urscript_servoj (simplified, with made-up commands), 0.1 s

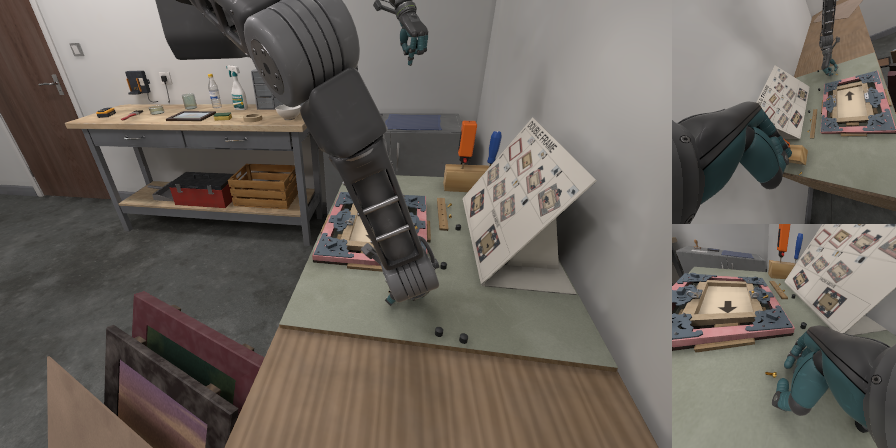R joints 70 40 -146 67 24 36 68, 396 -278 861, -33 23 -91, 58 81 -1, 9, tips 17 30 106, 18 65 108, 6 43 74, -10 40 66. L joints 24 113 -43 122 136 -40 -61, 380 400 1244, 0 0 -100, -58 82 0, 0, tips 21 -44 80, 17 -48 125, 6 -44 75, -10 -40 66. Torso joints 600. Base. Camera 402 -859 1392, -20 83 -52, 98 20 -5
right: servoj([1.2184, 0.6914, -2.5534, 1.1623, 0.4239, 0.6314, 1.1876])
right: rq_move(230)
right: set_thumb([0.017, 0.030, 0.106])
right: set_index([0.018, 0.065, 0.108])
right: set_middle([0.006, 0.043, 0.074])
right: set_ring([-0.010, 0.040, 0.066])
left: servoj([0.4275, 1.9796, -0.7586, 2.1265, 2.3782, -0.6985, -1.0710])
left: rq_move(255)
left: set_thumb([0.021, -0.044, 0.080])
left: set_index([0.017, -0.048, 0.125])
left: set_middle([0.006, -0.044, 0.075])
left: set_ring([-0.010, -0.040, 0.066])
set_torso([0.600])
set_base([0.000, 0.000, 0.0000])

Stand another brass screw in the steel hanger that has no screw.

right: servoj([1.2148, 0.6888, -2.5524, 1.1558, 0.4242, 0.6401, 1.1851])
right: set_middle([0.006, 0.043, 0.075])
left: set_thumb([0.021, -0.045, 0.080])
left: set_index([0.017, -0.047, 0.124])
left: set_ring([-0.010, -0.040, 0.067])
set_base([0.000, 0.000, -0.0001])
